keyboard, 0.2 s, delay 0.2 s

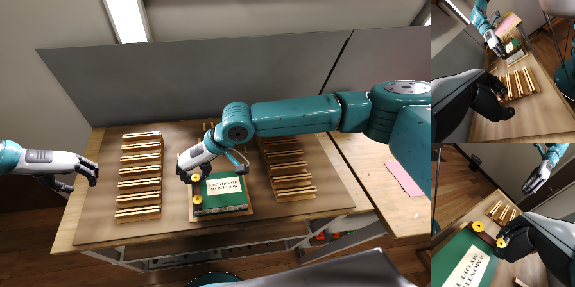R -55 495 265, 1 100 0, -100 1 -9, 17, tips 15 31 124, 24 63 126, 6 63 125. L -331 439 217, 0 100 0, -89 0 -46, 33, tips 15 -23 124, 24 -71 125, 7 -70 126. Base. Head -12 52. Camera 1383, 0 79 62, 100 0 0

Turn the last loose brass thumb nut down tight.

R> s1 e21 x15
